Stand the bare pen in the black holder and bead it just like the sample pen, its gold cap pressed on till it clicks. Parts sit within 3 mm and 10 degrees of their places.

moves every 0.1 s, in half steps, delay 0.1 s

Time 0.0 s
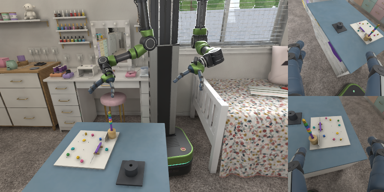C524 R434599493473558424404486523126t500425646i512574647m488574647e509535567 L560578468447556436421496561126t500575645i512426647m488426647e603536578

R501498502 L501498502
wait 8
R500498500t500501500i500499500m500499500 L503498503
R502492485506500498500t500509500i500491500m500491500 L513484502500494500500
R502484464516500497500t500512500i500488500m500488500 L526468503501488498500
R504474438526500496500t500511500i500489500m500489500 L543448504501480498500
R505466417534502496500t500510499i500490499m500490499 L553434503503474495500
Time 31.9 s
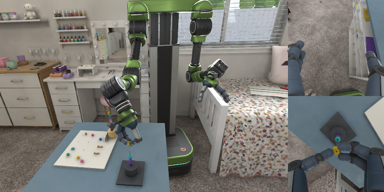C524 R484613390501600493426505567007t500487630i512511631m488511631e483572490 L598603468497564423400500504126t500575645i512426647m488426647e601605586

R501532502
R501546504
R501554504
R501556504
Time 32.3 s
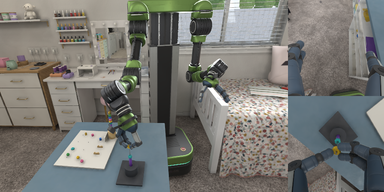C524 R484619390501600493426506567007t500487630i512511631m488511631e483572491 L598603468497564423400500504126t500575645i512426647m488426647e601605586

R501546504
R501534502t500501499i500499499m500499500
R501518502
Rt500499500i500501500m500501500
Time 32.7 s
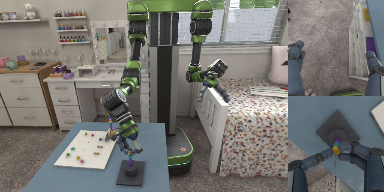C524 R484627390501600493426506567007t500487630i512511631m488511631e483573491 L598603468497564423400500504126t500575645i512426647m488426647e601605586

Rt500497500i500502500m500502500
Rt500496500i500504500m500504500
Rt500495500i500505500m500505500
Rt500494500i500507500m500508500
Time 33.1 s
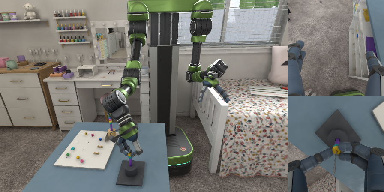C524 R484627390501600492426506567012t500484630i512514631m488513631e483573492 L598603468497564423400500504126t500575645i512426647m488426647e601605586

hold
hold
hold
hold
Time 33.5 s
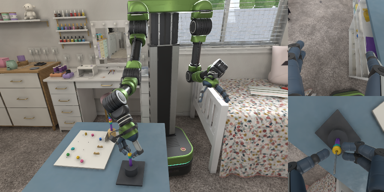C524 R484627390501600492426506567024t500479630i512520631m488520631e483573492 L598603468497564423400500504126t500575645i512426647m488426647e601605586

hold
R482494495
R464488490t500501500i500499500m500499500
R445486489499496504500
R435490492497492509500
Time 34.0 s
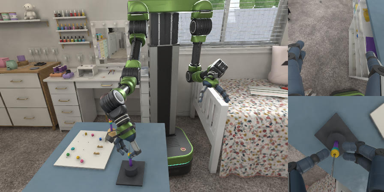C524 R480626388500600492426505567023t500479630i512519631m488520631e481571490 L598603468497564423400500504126t500575645i512426647m488426647e601605586

R426502505491482517500
R420514518485472527500
R407526530475460537500
R392534538469450543500
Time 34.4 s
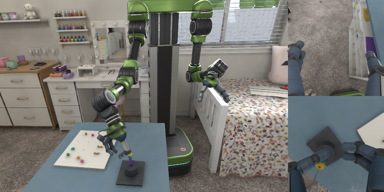C524 R467628390489598485417500556022t500480630i512519631m488519631e478573493 L598603468497564423400500504126t500575645i512426647m488426647e601605586

R383538543463444544500
R378540545461440543500
R376542545456438540500
R375542544453438539500
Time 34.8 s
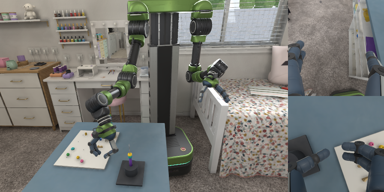C524 R447635396476588458405487528022t500480630i512519631m488519631e473584505 L598603468497564423400500504126t500575645i512426647m488426647e601605586

R381540542453440533500
R392536538456444528500
R414528532464452519500
R437520525471464515500
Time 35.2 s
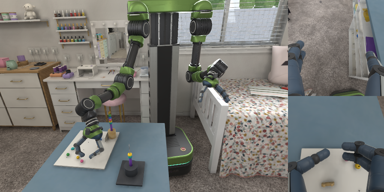C524 R429641402481571432403475502022t500480630i512519631m488519631e466587514 L598603468497564423400500504126t500575645i512426647m488426647e601605586

R462510513482478510500
R481504508
hold
hold
